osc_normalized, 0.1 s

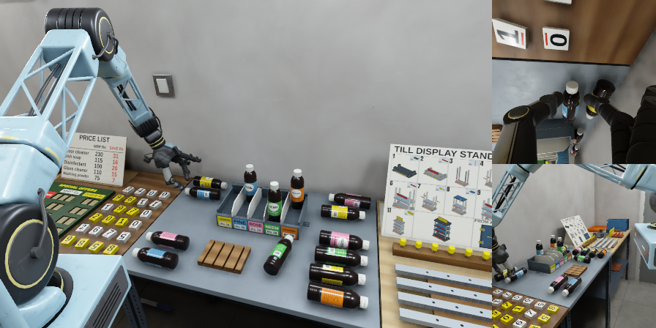R 839 -10 75, 7 -37 -93, 98 -16 14, 36, tips 0 -31 176, 30 123 158, 0 28 178, -30 122 159. Base. Camera -228 -406 717, 88 11 -47, 9 -99 -6

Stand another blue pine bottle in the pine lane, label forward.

[0.002, 0.002, -0.003, 0.000, 0.000, 0.000, 0.53, 0.000, 0.000, 0.000, 0.000, 0.000, 0.000, 0.000, 0.000, 0.000, 0.000, 0.000, 0.000, 0.000, 0.000, 0.000]
